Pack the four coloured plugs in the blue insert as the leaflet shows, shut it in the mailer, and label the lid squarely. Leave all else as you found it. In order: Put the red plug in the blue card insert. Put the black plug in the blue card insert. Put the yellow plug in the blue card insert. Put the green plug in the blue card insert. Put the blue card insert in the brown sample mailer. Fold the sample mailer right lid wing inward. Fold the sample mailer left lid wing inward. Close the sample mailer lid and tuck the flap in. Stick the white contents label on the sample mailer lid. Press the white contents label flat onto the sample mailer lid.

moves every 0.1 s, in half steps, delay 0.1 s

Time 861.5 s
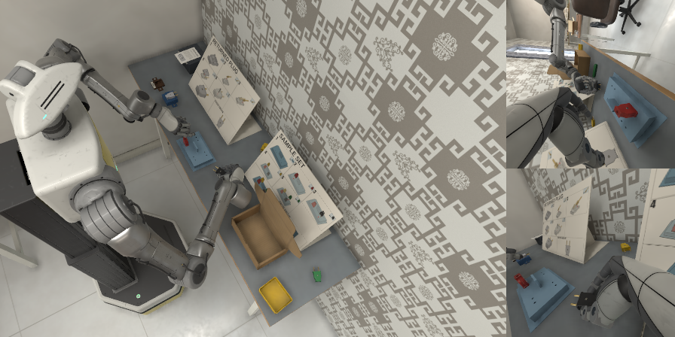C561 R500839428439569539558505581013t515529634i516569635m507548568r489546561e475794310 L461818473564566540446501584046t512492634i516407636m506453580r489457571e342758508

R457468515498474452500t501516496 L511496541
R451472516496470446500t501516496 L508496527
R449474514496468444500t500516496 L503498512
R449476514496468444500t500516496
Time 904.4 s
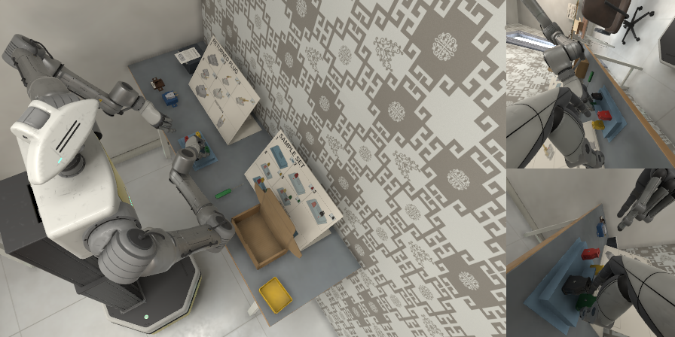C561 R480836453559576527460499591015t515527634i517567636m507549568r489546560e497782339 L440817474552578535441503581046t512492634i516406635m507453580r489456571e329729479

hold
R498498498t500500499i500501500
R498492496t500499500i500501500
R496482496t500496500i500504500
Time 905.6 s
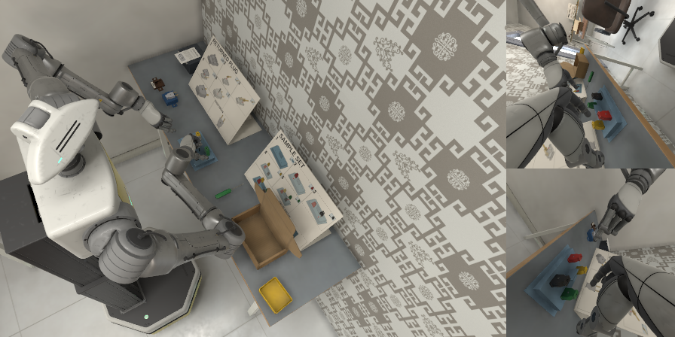C561 R478817441559576527459499591047t511507634i516593636m507547580r489543571e506779333 L440817474552578535441504581046t512492634i516406635m507453580r489456571e329729479

R511476455t500502500
R508486471t500501500
hold
hold
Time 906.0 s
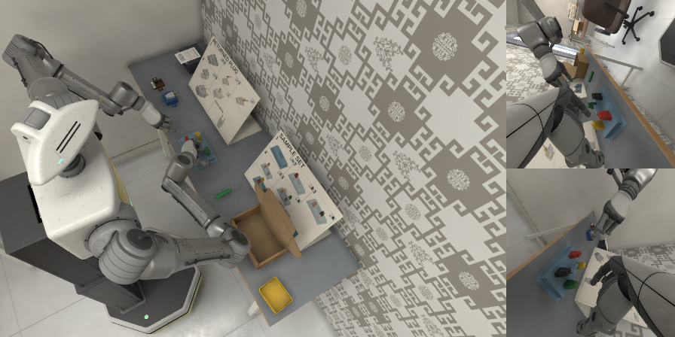C561 R480813433559576527459499591046t512508634i517594636m507547580r489543571e510778325 L440817474552578535441503581046t512492634i516406635m507453580r489456571e329729479

hold
hold
hold
B498492500
B496479500
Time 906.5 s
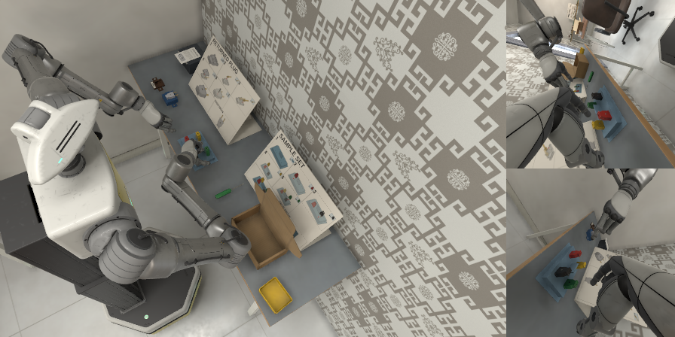C561 R480813433559576527459499591046t512508634i517594636m507547580r489543571e510778325 L440817475552578535441503581046t512492634i516406635m507453580r489456571e329729479

B493463500
B490452499
B489445499
B489446499
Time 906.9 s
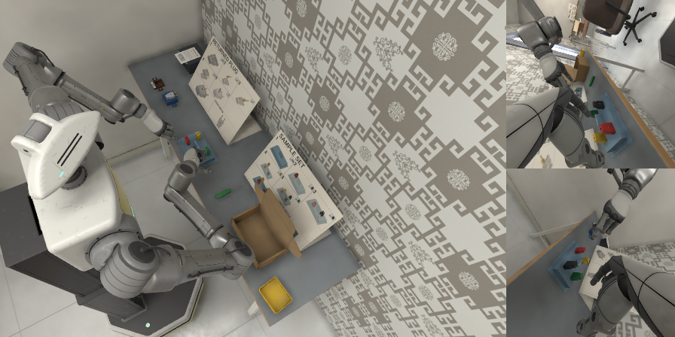C561 R484813420559576526460500592046t512508634i517594636m507547580r489543571e515778311 L444818462552578535441504581046t512492634i516406635m507453580r489456571e333729466

B491452500
B493465500
B496482500
hold
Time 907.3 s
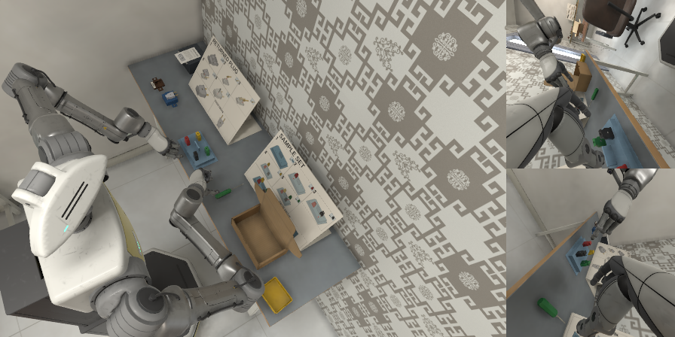C561 R491813399559576527460499591046t512508634i517594636m507547580r489543571e520778293 L450817441552578535441503581046t512492634i516406635m507453580r489456571e339729446

hold
hold
hold
hold
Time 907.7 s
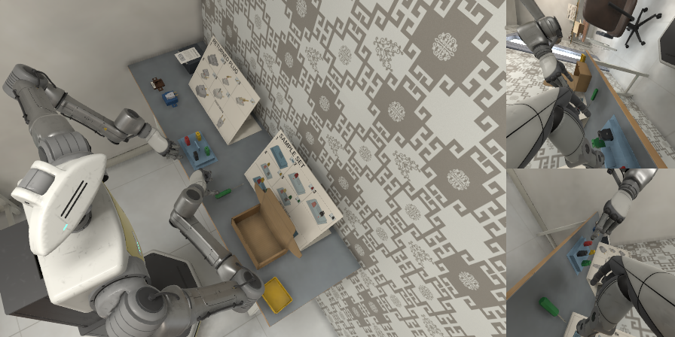C561 R490813400559576526460500592046t512508634i517594636m507547580r489543571e520778292 L450818442552578534441504581046t512492634i516406635m507453580r489456571e339729445

hold
hold
hold
hold
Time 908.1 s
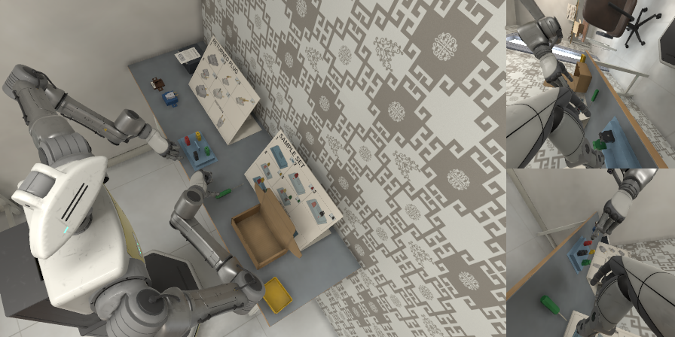C561 R491813399559576527460499592046t512508634i517594636m507547580r489543571e521778291 L450817440552578535441503581046t512492634i516406635m507453580r489456571e339729445

hold
hold
Lt500502501i501496501m500500506
Lt499508501i504490501m499497525
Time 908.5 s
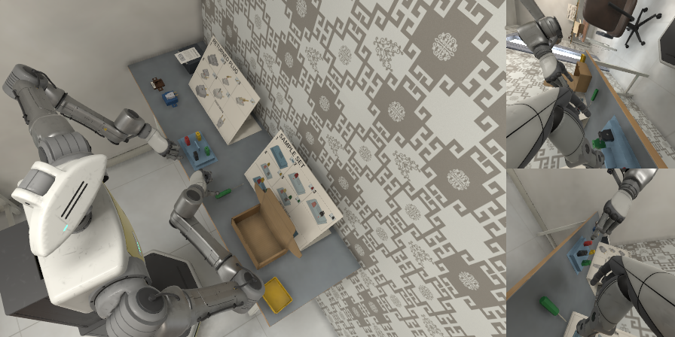C561 R491813399559576526460500592046t512508634i517594636m507547580r489543571e521778291 L450817441552578535441504581046t512492634i516406635m507453580r489456571e339729445

Lt498514500i506485500m499474546
Lt498515499i507487499m500448546
Li506492499m501440528
Li503497499m501463507
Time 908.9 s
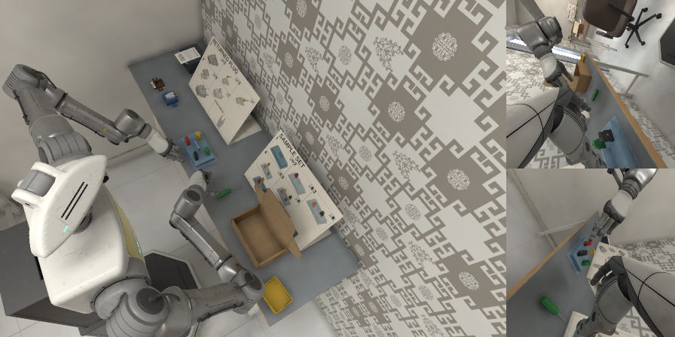C561 R491813399559576526460499592046t512508634i517594636m507547580r489543571e521778291 L450817441552578535441503581080t509506634i522391636m505429627r489456571e339729445

Lm501481500
Lt500501500
L500498498500498500500t501496501i500499500m500504501
L502498500496494500500t501493501i500502500m500511500
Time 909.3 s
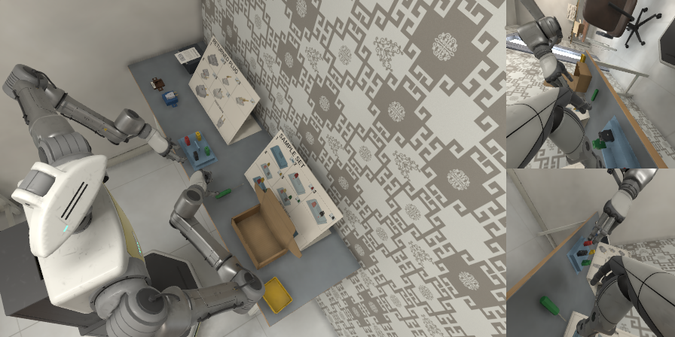C561 R491813399559576527460499592046t512508634i517594636m507547580r489543571e521778291 L450817441552578535441503581104t509510633i525391636m507388635r489456571e339729445

L506498502492488501500t502490501i500506500m500512500
L514496507488476503500t501492500i500509500m500510500
L521494512484466503500i500509499m500509500
L525494518478456502500t501496499i500509500m500510500
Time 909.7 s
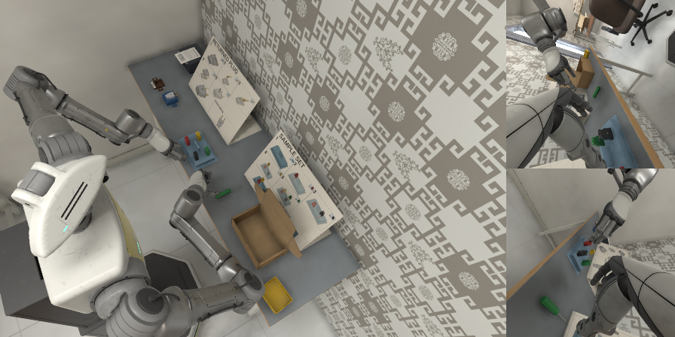C561 R491813399559576526460499592046t512508634i517594636m507547580r489543571e521778291 L452818442548581535433507574084t510499635i525397636m507401635r489456571e339732445

L529494520474450504500t501494500i500509500m500505500
L530494522473448506500t502491500i501510500m500505500
L530494522473446506500t502490500i500503500m500504500
L532494524472446504500t501497500i500503500
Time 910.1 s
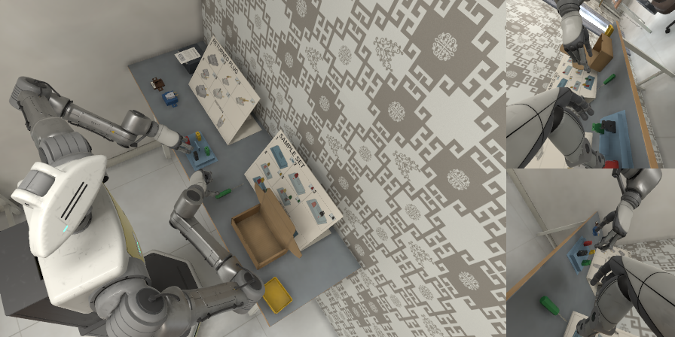C561 R491813399559576526460499592046t512508634i517594636m507547580r489543571e521778291 L457817447533588533412515545067t511493634i525409636m507410636r489456571e340741442

L532494524472446504500t501497500i500502500
L532494524474446504500t500499500i500501500m500501500
L530494524473446506500t500492499i500503499m500504499r500500499
L528494524473446506500t500498500i500501500m500500499r500501500
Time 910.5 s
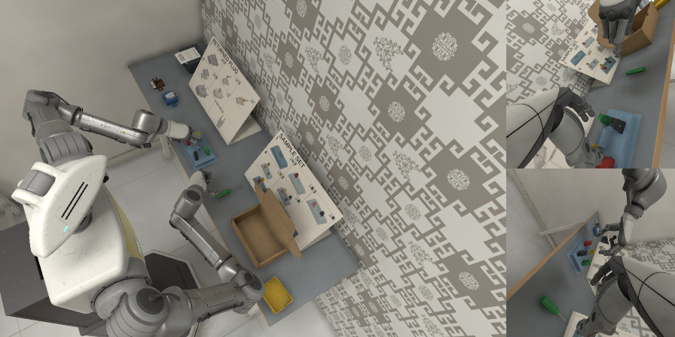C561 R491813399559576526460499592046t512508634i517594636m507547580r489543571e520778291 L463817452518595524402518505059t512488634i526412636m507413636r489456571e344753439

L528494524474448504500t500496500i500503500m500501500r500501500
L524496522478454504500t500502500i500499500m500498500r500500501
L521496518482462505500t500501500
L515496511488472503500i500499500m500499500
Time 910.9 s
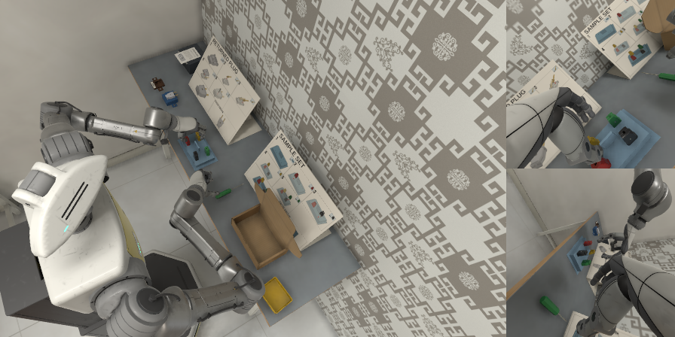C561 R491813399559576526460499592046t512508634i517594636m507547580r489543571e520778291 L469817457508599509407511466053t513484634i525414635m507414635r489457571e353764437

L508496507494482502500
L502496502498492500500
hold
hold
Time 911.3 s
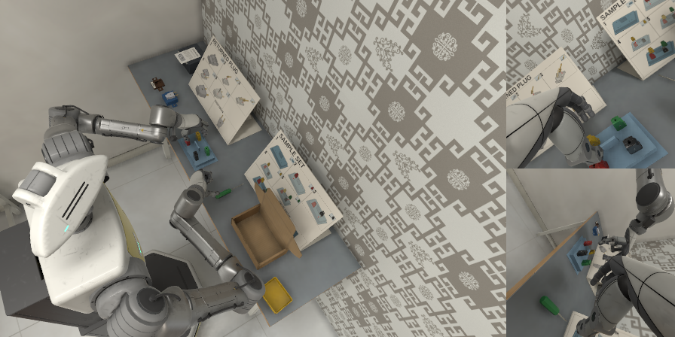C561 R491813399559576526460499592046t512508634i517594636m507547580r489543571e520778291 L471816459506600503413507452055t513485634i525413635m507413635r489457572e357768437

hold
L500510498t500498500i500502500m500502500
L502524498t501495500i500505500m500505500
L502538498i500505500
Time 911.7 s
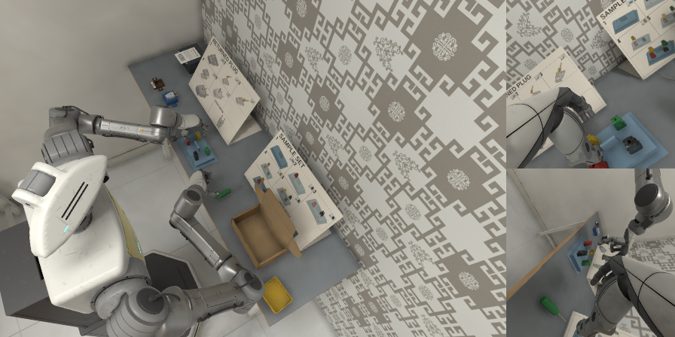C561 R491813399559576527460499592046t512508634i517594636m507547580r489543571e520778291 L471818459506600504413507452053t513484634i525414635m507414635r489457572e357768436

L502548498500498500500t501496500i500505500m500504500
L502552500t501496500i500505500m500504500
L502552500i500505500m500504500
L500546500t501497500i500505500m500504500
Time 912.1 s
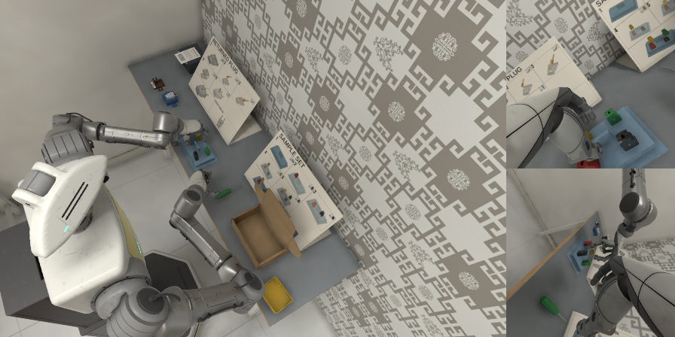C561 R491813399559576526460499592046t512508634i517594636m507547580r489543571e520778291 L472828460506600503413507451041t514478634i525421636m507420635r489457572e359773433

L500536498t501497500i500505500m500504500
L498524496t501497500i500505500m500504500
L498514496t501497500i500505500m500504500
L498508498t501497500i500505500m500504500
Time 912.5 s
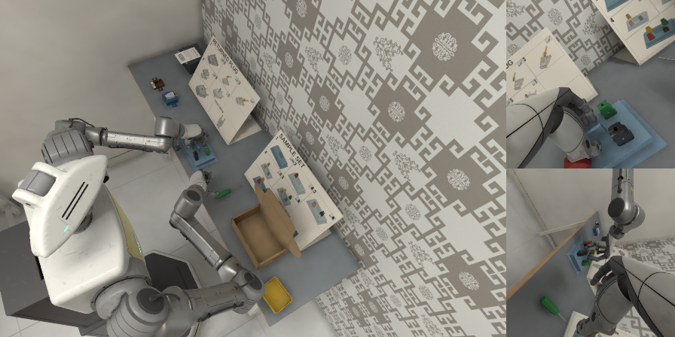C561 R491813399559576526460499592046t512508634i517594636m507547580r489543571e520778291 L472836460506600503413507451032t514475634i525427636m507425635r489457572e360777429

Lt501496500i500505500m500504500
Li500505500m500504500
Lt501496500i500506500m500504500
Li500506500m500504501
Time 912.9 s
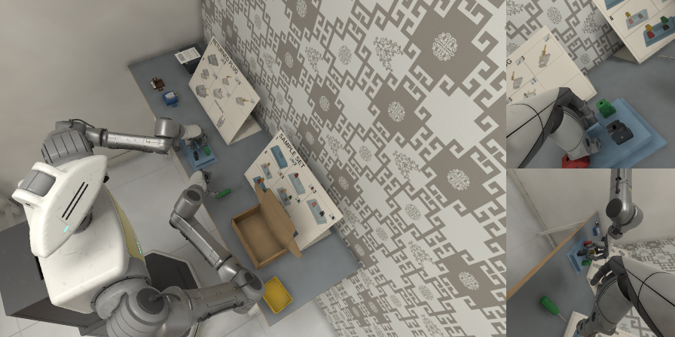C561 R491813399559576526460499592046t512508634i517594636m507547580r489543571e520778291 L472837460506600503413507451023t515471634i525434636m507430635r489457572e360777429

Lt501496500i500506499m500504500
Li500506500m500505500
Lt501496501i500505500m500506500
Lt501496500i500505500
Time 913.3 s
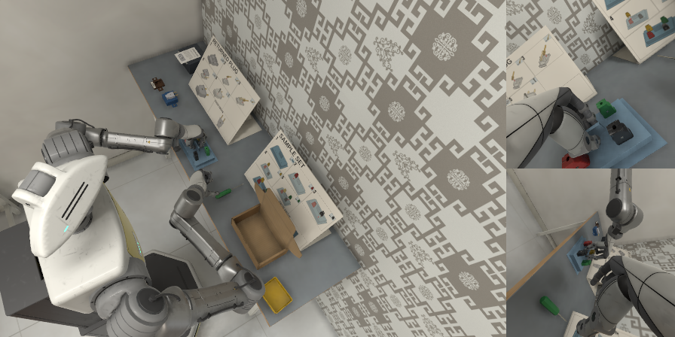C561 R491813399559576527460499592046t512508634i517594636m507547580r489543571e520778291 L472837460506600503413507451012t516467634i526441636m506436635r489457572e360777429

Lt501496500m500505500
Lt501495500i500501500m500506500
Lt501495500
Lt500493498i499505498m500502498r500500499
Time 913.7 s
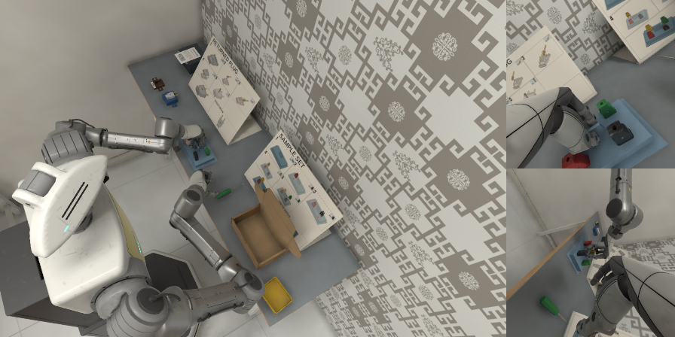C561 R491813399559576526460499592046t512508634i517594636m507547580r489543571e520778291 L472837460506600503413507451004t516463635i526443636m507443636r489457572e360777429

Lt501486495i498509496m500504496r500500497
Lt502480492i497512495m499508494
L500498498t502481493m499508496r500500497
Lt502480493i496512496m499509496r500500497
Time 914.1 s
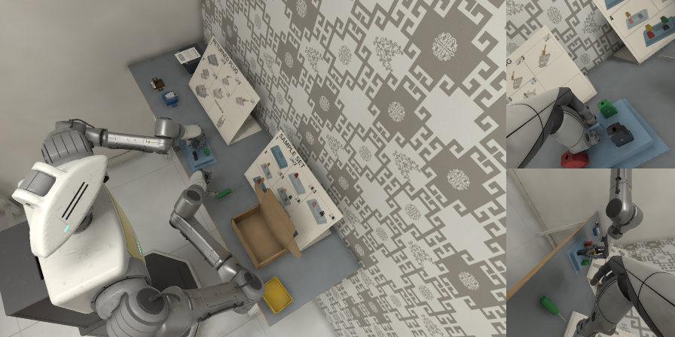C561 R491813399559576526460499592046t512508634i517594636m507547580r489543571e520778291 L472837460506600503413507451001t517461634i526445635m506443634r489457569e360777429

Lt502481493r500500497
R498498496t500497500i500503500 Lt502480492r500500497
R495498492502502504500t499494500i500507500 L498496498t502480492i497512495r500499497
R489498487503506508500t499491500i500509500 L498490498t501480492m500508496r500499497
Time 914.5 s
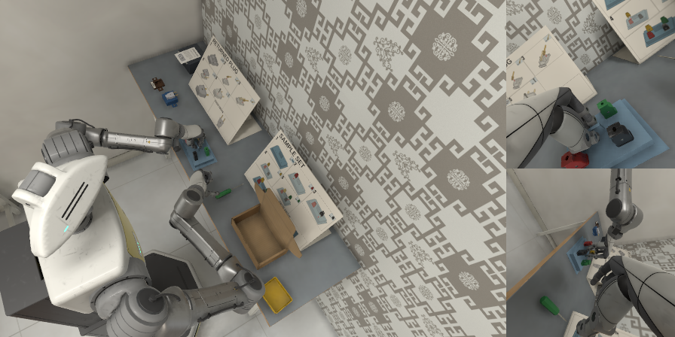C561 R490813399559576527460499592049t511506634i517596636m507547580r489543571e520778291 L472837460506600503413507451001t517461634i525445636m506444635r489456565e361777429

R486496477505512514500t498489500i499510500 L500480496t501480492r500499497
R486494467507516521500t498489499i500510499 L500472494t501479492m500507496r500499497
R495494454508520527500t499492499i500508499 L505462488t501479492
R504492444510524529500 L510454479t501479492r500499499
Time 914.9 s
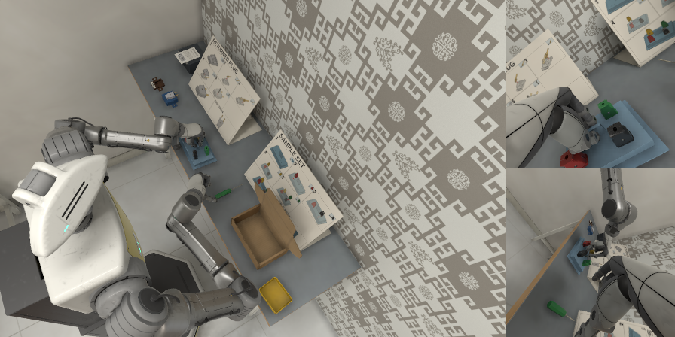C561 R488813394551582524469491595069t509493634i516609635m507547580r489543571e517782287 L472833459506600503413507451001t517462634i525445636m507444634r489455561e360776430

R519492437512524531500 L521450459t501479492r500498499
R531492430512524531500t500499500e493512407 L533452438t501479492e528510506
R546492423512524531500e499502398 L544456419t501479492e544524497
R556490418510526533500e498494390 L551458405t501479492m499507497
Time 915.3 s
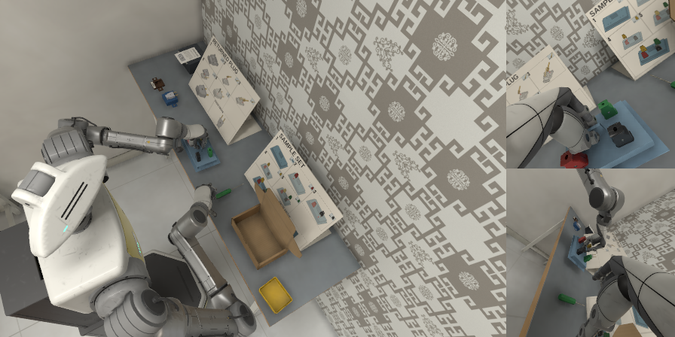C561 R492811380536590524489479597073t509490633i516610635m507547580r489543571e514787269 L477823450506600504413507451001t517462634i525445636m507444634r489453560e363777431

R565490410510526533500e497484381 L556460398t501479492
R571490407512526531500e497472375 L556462396t501479492
R577492405512524531500 L556466396t501479492
R579490403510524531500 L556468396t501479492
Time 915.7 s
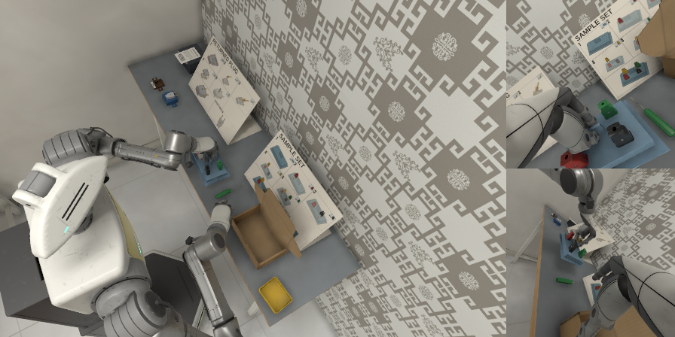C561 R505810362518595526513471595073t509490633i516610635m507547580r489543571e514783244 L489816429506600504413507451001t517462634i525445636m507444635r489453560e376785427

R583490402510524531500 L558470396t501479492
R585490404510524531500 L558474396t500479492
R587492406510524531500 L556478394t500479492e600528453
R587492408510526531500 L556480394t500479492e598522451
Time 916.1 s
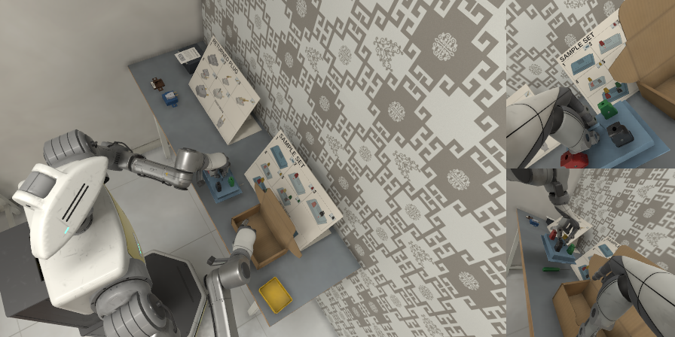C561 R523808342500595531536471589073t509490633i516610635m507547580r489543571e513771219 L501810407506600504413507451001t517462634i525445636m507444635r489453560e395794418

R587492412510526531500 L556484396t500479492e596518445
R586492414510526531500 L556486394t500479492e593514437
R584492422512524531500 L556490394t500479492e587508434
R581492430512524531500 L556492396t500479492e583502432
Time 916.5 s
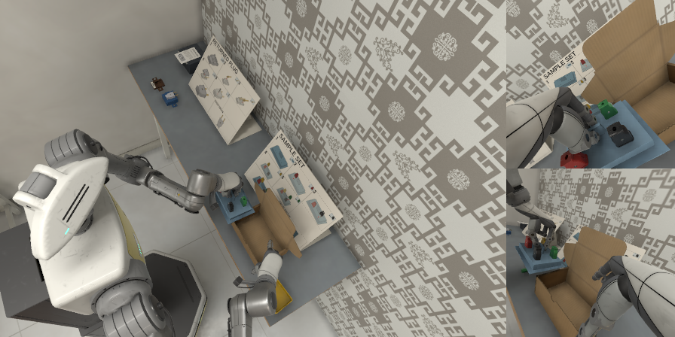C561 R541806324485591540558476578073t509490633i516610635m507547580r489543571e511754202 L514807385506600504413507451001t517462634i525445636m507444635r489453560e415798406

R577494439510524531500 L556496398t500479492e579498432
R572494449508526531500 L556498398t500479492e575494431
R569496461510526531500 L553502406t500479492m499506496e567488435
R564496475510524531500 L550506421t500479492m499506497e556486444
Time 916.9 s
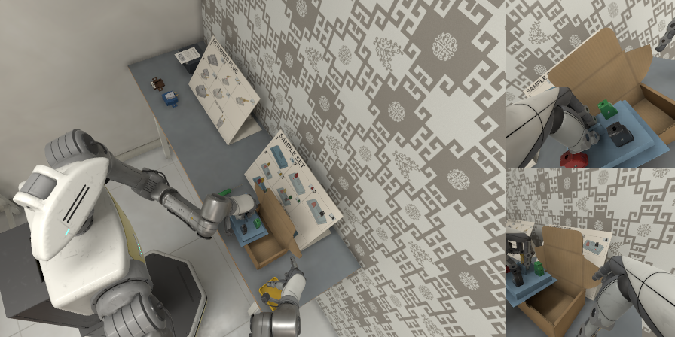C561 R557805312473582550575486564073t509490633i516610635m507547580r489543571e514740196 L526807363506600504413507451001t517462634i525445636m507444635r489453560e432798391

R557496486508522527500 L546512445t500479492e545486459
R546496495506518523500 L543518467t500479492m500506497
R532498502505514516500 L533522490t499480492
R522496506501510510500 L524520506t499480492
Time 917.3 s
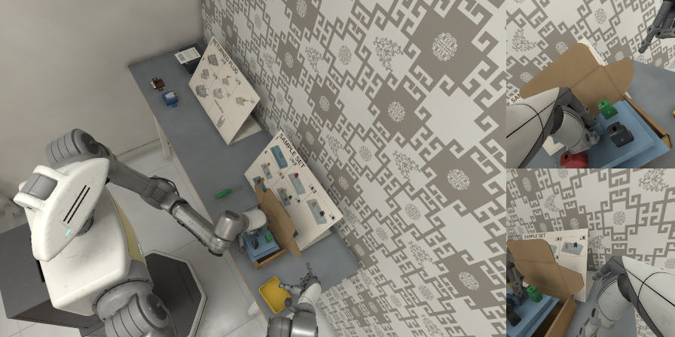C561 R569804310466572560586498552073t509490633i516610635m507547580r489543571e520732199 L536811352505600504413507451001t517462634i525445636m506444635r489453560e442795382

R508498505 L513514511t499480492
L505508508t499480492
L500504504t499480492
R496498500 Lt499480492
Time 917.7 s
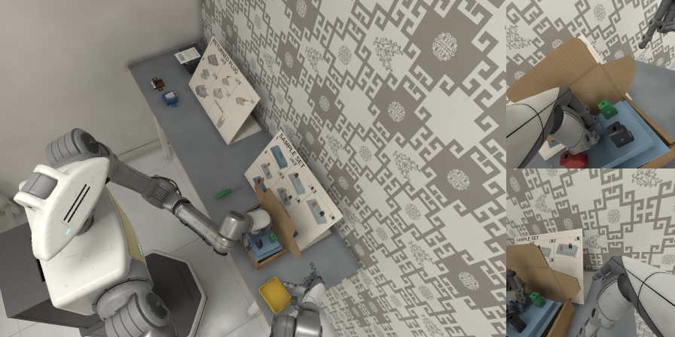C561 R571804310465571561587500549073t509490633i516610635m507547580r489543571e522731200 L540814353506600504413507451001t517462634i525445636m507444635r489453560e443795382

Lt499480492
Lt499480492
Lt499480492
Lt499480492
R494496504502500500500 L496496502t499480492
R492498505 L496498504t499480492
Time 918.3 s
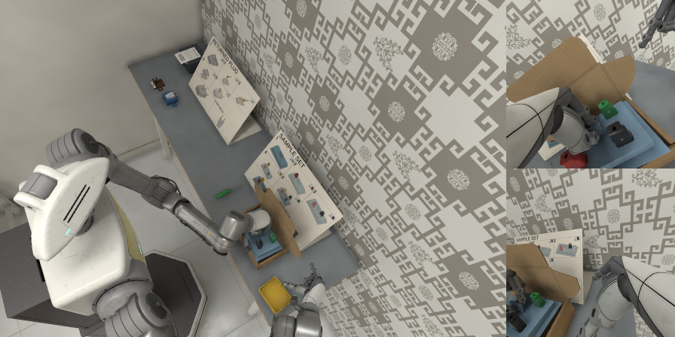C561 R571804310465571561587500549073t509490633i516610635m507547580r489543571e522731200 L540814353506600504413507451001t517462634i525445636m507444635r489453560e443795382

R492498505 L496498506t498480493
L496498504t498480493
Lt498480492
Lt498480492
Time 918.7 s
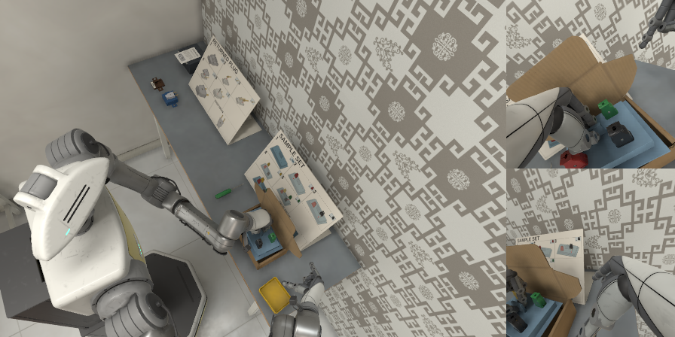C561 R570804311465570562587500549073t509490633i516610635m507547580r489543571e522732200 L539814354506600504413507451001t517462634i525445636m507444635r489453560e442795383

Lt498480492
L500498502t498480492
L504500502500498500500t498480493m500505498
L506504504500496500500t498480493
L508508505500494500500t498480492
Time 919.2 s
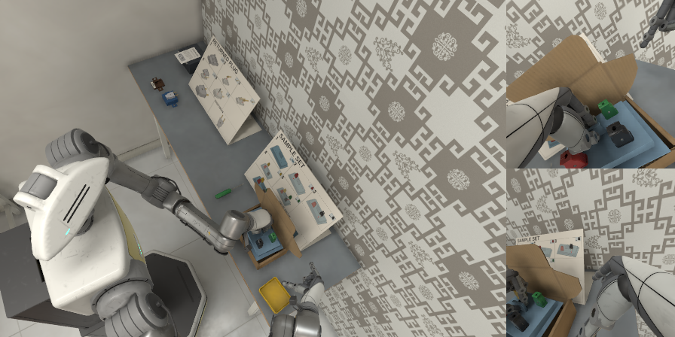C561 R570804311465570562587500549073t509490633i516610635m507547580r489543571e522732200 L540814354506600504413507450001t517462634i525445636m507443635r489453560e443795382

L506516504500494500500t498480492m499506497
L502522502t498480493
L498530502t498480493
L496538502t498480493
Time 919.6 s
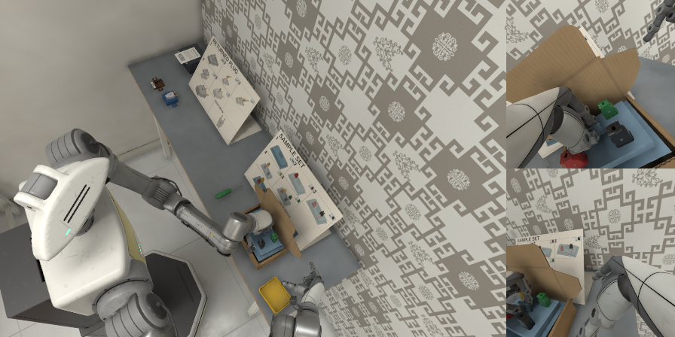C561 R570804311465570562587500549073t509490633i516610635m507547580r489543571e522732200 L542819355505600504415507448001t517461634i525445636m507443635r489453560e443795381

L496544500t497480492e492504503
L496548500t497480492e494502504
L498546500t497480492e494502502
L496542502t497480492e494504500
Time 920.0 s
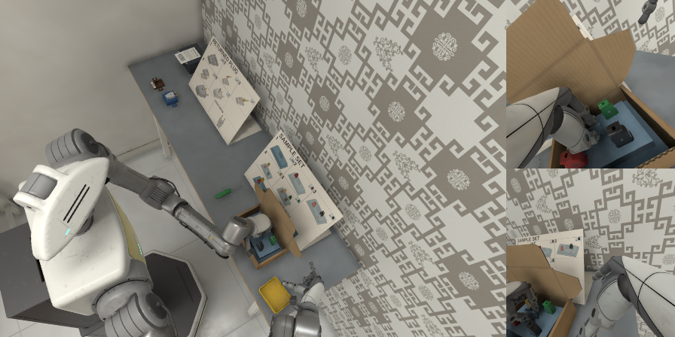C561 R570804311465570562587500549073t509490633i516610635m507547580r489543571e522732200 L541829355505600504415507448001t517461634i525445636m507443635r489453560e441796382

L496534502t497480492e496504500
L496524502t497480492e498502498
L496514500t497480492e500498498
L498506500t497480492
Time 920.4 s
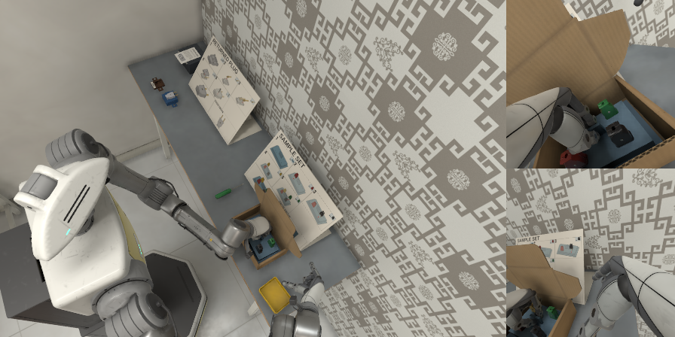C561 R570804311465570562587500549073t509490633i516610635m507547580r489543571e522732200 L541836355505600504415507448001t517461634i525445636m507443635r489453560e439797382

Lt497480492
L498498502t497480492
Lt497480493
Lt497480493
Lt497484494i498509496m500504498
R494498506 Lt499494498i499503499m500502499
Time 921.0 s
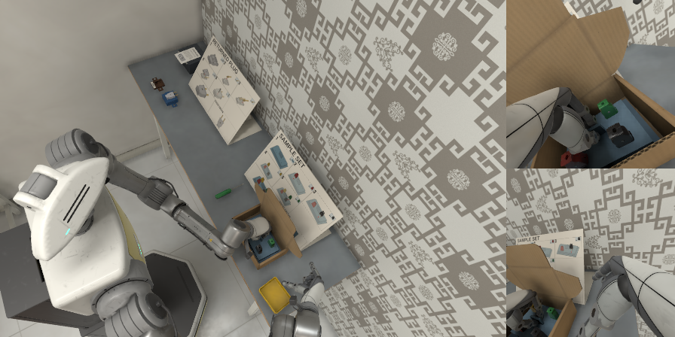C561 R570804311465570562587500549073t509490633i516610635m507547580r489543571e522732200 L541836355506600504415507448001t517462634i525446636m507444635r489453560e439797382

R491498509 Lt500500499i500499500m500499500
R491498511498500500500 L498490502t500501500
R491498511 L498482502i500499500m500499500
R491498511 L496470500t500501500m500499500
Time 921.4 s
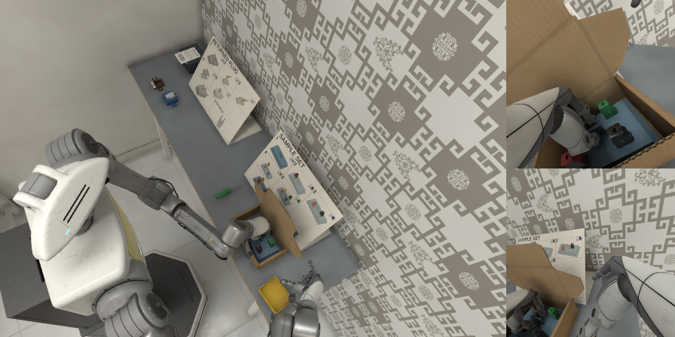C561 R570804312465571561587500549073t509490633i516610635m507547580r489543571e521734201 L541835355505600504415507448005t516464634i525444636m507442635r489453560e439797382

R491500511 L494462500498500498500t500502500i500497500m500497500
R493498508 L486456501496502494500t499505500i500492500m500492500r500501503
L476456502495502490500t499507500i500487500m500489500r500501505
L464462503489504481500t499505500r500501506
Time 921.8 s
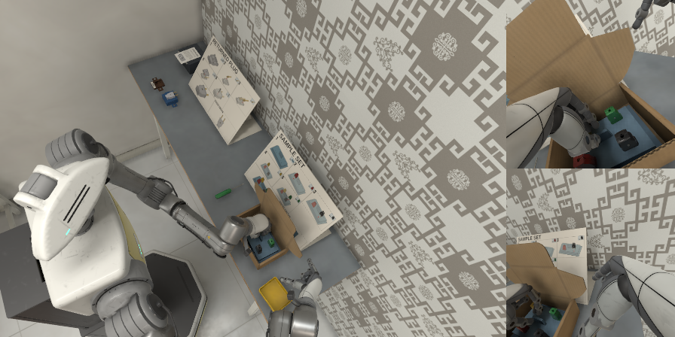C561 R569805314465571561587500549073t509490633i516610635m507547580r489543571e521736201 L540827355508600502415508448013t516467634i525439636m507437635r489454562e438797382

L450472504486506475500t500502500r500501506e429522537
L435482507482510469500t500499500r500501505
L429486507479510464500t500498500r500502504
R496498502 L433490505478510466500r500502503
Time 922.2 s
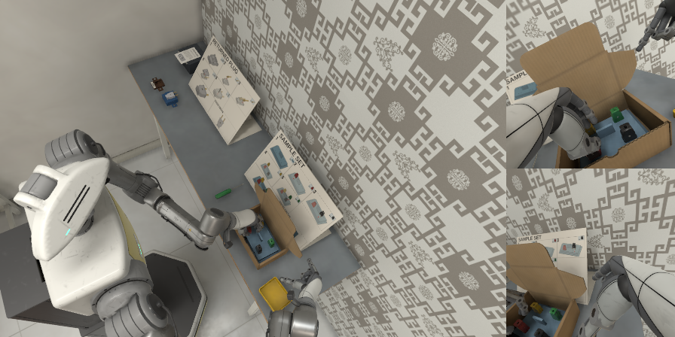C561 R569805314465571561587500549073t509490633i516610635m507547580r489543571e521736201 L530822355527596491415520451024t515470634i525430636m507430635r489455569e424801389

L444494502482508471500
L460498501487506479500
L472500502491504485500
L484500501
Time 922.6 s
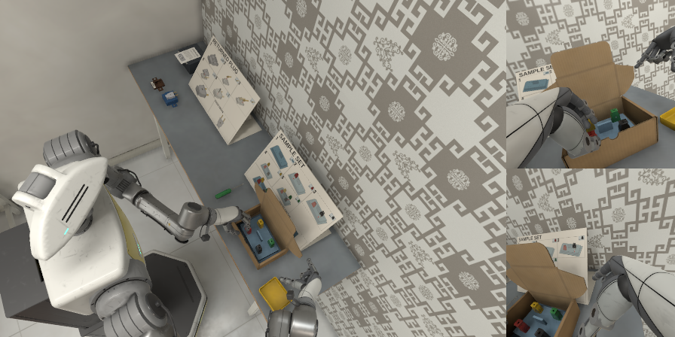C561 R569805314465571561587500549073t509490633i516610635m507547580r489543571e521736201 L521820355544587479417530453022t515469634i525430636m507430635r489457571e403803395

hold
L498498500
hold
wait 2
R494500506 L498502500500502498500e503498510
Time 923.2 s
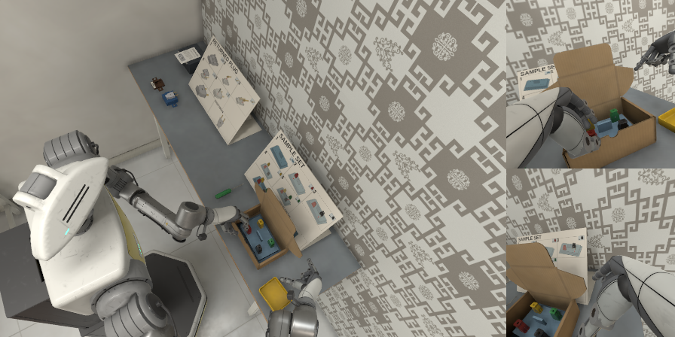C561 R569805314465571561587500549073t509490633i516610635m507547580r489543571e521736201 L520820355545586477417531453022t515469634i525430636m507430635r489457571e400803395

R491502511 L500508500
R485506519 L500516502500502500500
R480510527 L500520502498502500500
R478510528500502498500 L500526502
